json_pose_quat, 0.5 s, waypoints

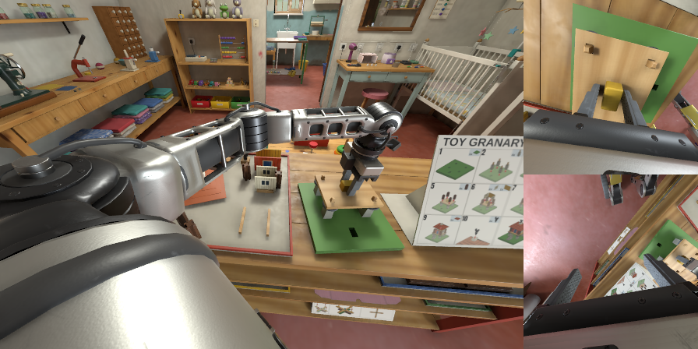R 343 -212 385, 0 0 -100, 0 100 0, 110. L 539 116 100, 0 0 -100, -70 -71 0, 39. Base. Head 43 43. Camera 100 57 481, 53 50 -68, 69 -73 0
{"right": {"position": [0.343, -0.212, 0.385], "rotation": [0.000, 0.000, 1.000, 0.000], "gripper": 0.110}, "left": {"position": [0.539, 0.116, 0.100], "rotation": [0.002, -0.925, 0.381, 0.001], "gripper": 0.039}, "base": [0.000, 0.000, 0.000], "head": [0.756, 0.750]}

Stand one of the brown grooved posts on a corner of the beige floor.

{"left": {"position": [0.524, 0.153, 0.138], "rotation": [0.002, -0.970, 0.244, 0.002], "gripper": 0.040}, "head": [0.755, 0.750]}
